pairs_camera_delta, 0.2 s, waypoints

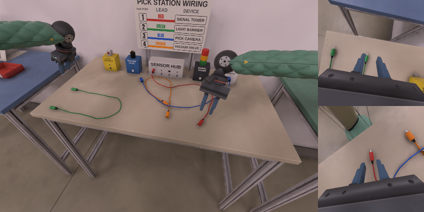R 209 16 645, -25 90 36, -82 -39 41, 32. L -496 -195 774, -42 57 71, 27 -66 70, 32. Camera 1384, 0 -73 -69

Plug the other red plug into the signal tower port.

R: position x=-3 y=+7 z=+3 rotation rx=-0.1 ry=+2.1 rz=+2.0 | L: position x=+0 y=+0 z=+0 rotation rx=+0.1 ry=-0.1 rz=+0.0
